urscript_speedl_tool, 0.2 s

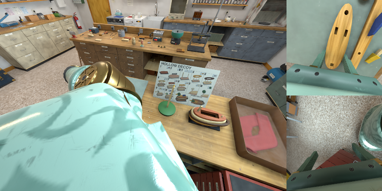R 104 747 -403, -25 89 -38, -25 31 92, 110. L -404 615 576, 0 100 0, -27 0 -96, 52. Base. Head 69 48. Camera 1482, 0 75 66, 100 0 0

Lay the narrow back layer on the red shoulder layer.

speedl(in_tool([0.000, 0.000, 0.000, 0.00, 0.00, 0.00]), a=5) # right
rq_move(0) # right
speedl(in_tool([0.000, 0.000, -0.012, 0.00, 0.00, 0.00]), a=5) # left
rq_move(157) # left
set_base([0.000, 0.000, 0.00])
set_head([0.00, 0.00])
